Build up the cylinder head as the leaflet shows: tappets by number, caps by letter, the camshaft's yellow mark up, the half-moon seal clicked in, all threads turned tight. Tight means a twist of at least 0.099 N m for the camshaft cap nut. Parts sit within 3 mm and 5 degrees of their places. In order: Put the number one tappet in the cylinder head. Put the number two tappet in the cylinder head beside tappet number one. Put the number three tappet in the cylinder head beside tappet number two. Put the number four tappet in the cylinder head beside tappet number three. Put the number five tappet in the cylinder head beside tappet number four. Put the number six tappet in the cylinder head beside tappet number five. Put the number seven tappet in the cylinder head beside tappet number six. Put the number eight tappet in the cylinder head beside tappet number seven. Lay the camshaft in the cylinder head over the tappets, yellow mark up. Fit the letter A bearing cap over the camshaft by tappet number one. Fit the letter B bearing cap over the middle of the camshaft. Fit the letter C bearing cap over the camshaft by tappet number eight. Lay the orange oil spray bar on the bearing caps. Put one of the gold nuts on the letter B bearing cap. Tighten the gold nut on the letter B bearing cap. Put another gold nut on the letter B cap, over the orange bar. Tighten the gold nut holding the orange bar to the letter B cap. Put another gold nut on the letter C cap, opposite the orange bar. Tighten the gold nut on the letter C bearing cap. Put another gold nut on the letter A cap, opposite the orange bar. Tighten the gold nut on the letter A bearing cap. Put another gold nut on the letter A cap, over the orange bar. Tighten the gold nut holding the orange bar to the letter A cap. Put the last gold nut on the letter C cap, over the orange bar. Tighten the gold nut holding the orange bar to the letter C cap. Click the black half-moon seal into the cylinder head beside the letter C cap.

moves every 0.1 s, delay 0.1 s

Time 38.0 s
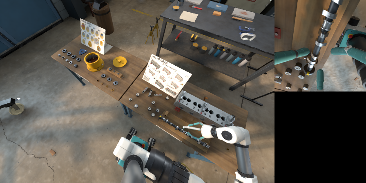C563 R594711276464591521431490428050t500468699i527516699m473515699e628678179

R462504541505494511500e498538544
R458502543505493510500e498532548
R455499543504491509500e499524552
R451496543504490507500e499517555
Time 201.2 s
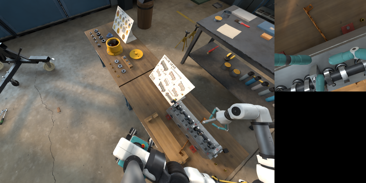C563 R633701284499600499473499404034t500477667i520512667m480512667e637643198

R522526511501434501500
R522531511501437501500
R520543510501449500500
R516556508501464500500
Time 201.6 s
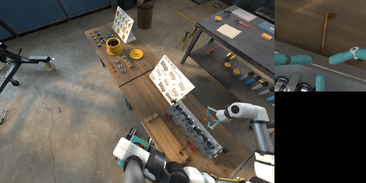C563 R641709288498600498544499410034t500477667i520512667m480512667e637645201

R510568505501480500500
R504574502
R500568500e501515506
R499556499
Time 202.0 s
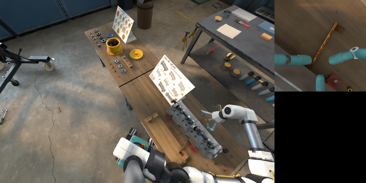C563 R645727290498600498569500428034t500477667i520512667m480512667e638650203

R498534500501500499500
R498517499
hold
hold
